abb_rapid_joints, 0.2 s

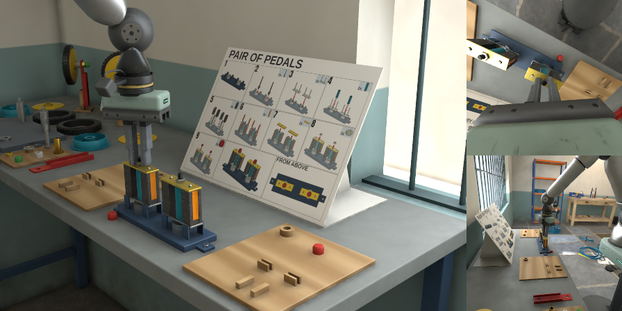R joints 2 30 -21 112 16 41 118, 486 -151 875, 0 0 -100, -51 86 0, 13. Torso joints 484. Camera -54 -1015 1196, 63 71 -30, 75 -67 -1
MoveAbsJ [1.7,29.6,-20.9,112.3,15.6,40.6,117.6], vmax, fine, tool0;
g_MoveTo 13.4;
Set_torso [484.1];

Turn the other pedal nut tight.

MoveAbsJ [1.8,29.7,-20.8,112.4,15.6,40.5,117.4], vmax, fine, tool0;
g_MoveTo 7.5;
